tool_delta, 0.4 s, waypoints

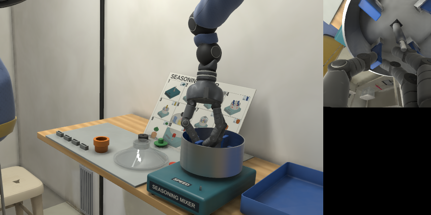R 133 353 1004, -6 94 -33, 100 4 -6, 16, tips 0 -11 176, 15 39 178, -15 16 179. Base. Camera 523, 1 25 97, 100 -5 0

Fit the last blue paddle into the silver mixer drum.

R503501509501500500485t500509496i500500500m500488496
